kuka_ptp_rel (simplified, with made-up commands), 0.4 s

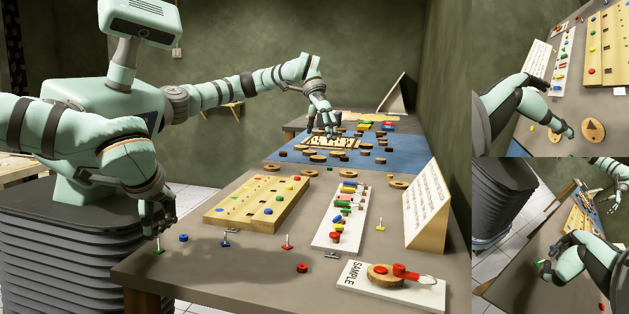R joints 73 110 -60 120 158 -69 -54, 426 -306 829, 0 0 -100, 2 100 0, 4, tips 15 27 89, 15 50 90, 5 36 62. L joints 95 86 -55 101 126 -76 16, 594 251 929, 0 0 -100, -71 70 0, 81, tips 13 10 103, 18 -89 104, 3 -90 105. Torso joints 91. Base. Camera 776 -846 1118, -35 91 -23, 93 37 1

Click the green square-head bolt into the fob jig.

R: PTP_REL {A1 -0.56, A2 -0.21, A3 -0.36, A4 0.13, A5 -0.63, A6 0.92, A7 -0.71}
R: GRIP(5.8)
R: SET_thumb({thumb_x 0.1, thumb_y -0.9, thumb_z 1.0})
R: SET_index({index_x -0.5, index_y 1.5, index_z 1.0})
R: SET_middle({middle_x 0.0, middle_y 0.3, middle_z 1.0})
